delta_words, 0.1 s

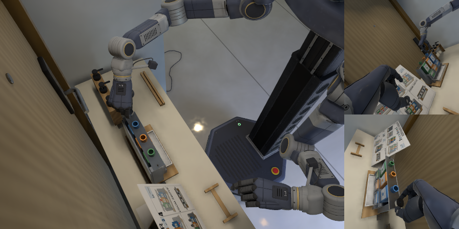R -165 859 505, -1 100 -1, -10 -1 -99, 11, tips 15 29 124, 15 64 125, 7 45 63, -10 43 56, -22 42 51. L 194 806 202, -57 82 10, 80 58 -16, 26, tips 15 -18 125, 15 -76 125, 6 -43 74, -10 -40 66, -21 -39 60. Base. Camera 1058, -1 87 50, 100 1 0

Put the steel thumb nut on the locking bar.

R down 3 away 1 tipaway 0 close 11t501511497i502489497m500500500r500499500l501499500 L right 0 open 1t500500500i500500499m499500500r500500500l500501500 B500500500
